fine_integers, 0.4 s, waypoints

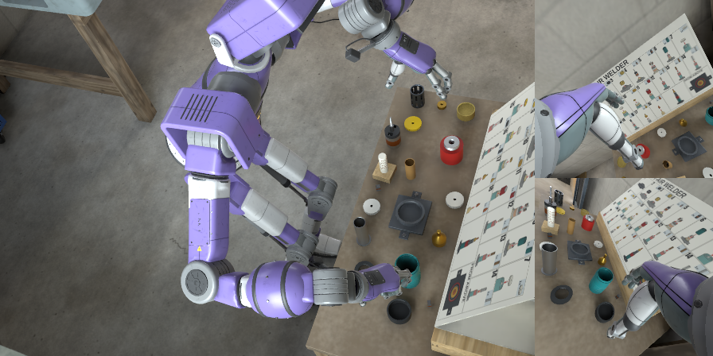R 448 -330 156, 1 1 -100, 68 73 1, 85, tips 15 -3 124, 24 97 126, 6 99 125, -10 40 66. L 443 38 419, 0 0 -100, -100 0 0, 96, tips 15 12 123, 23 -106 124, 6 -106 125, -10 -40 66. Base. Camera 709 -817 1527, -38 42 -82, 91 35 -23
44841,-33040,15565,11474,29203,112,8510,1517,-255,12430,2372,9654,12552,583,9855,12532,-1000,4044,6640,44277,3850,41892,22224,-22186,-2,9600,1509,1230,12299,2315,-10559,12427,592,-10624,12528,-1028,-3976,6613,0,0,0

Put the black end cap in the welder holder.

47215,-31934,5355,10680,29413,165,8383,1515,-278,12432,2379,9614,12507,582,9593,12531,-1000,4045,6600,44296,3863,41906,22220,-22183,0,9600,1507,1200,12308,2322,-10564,12425,549,-10625,12528,-1030,-3976,6603,-11,17,0
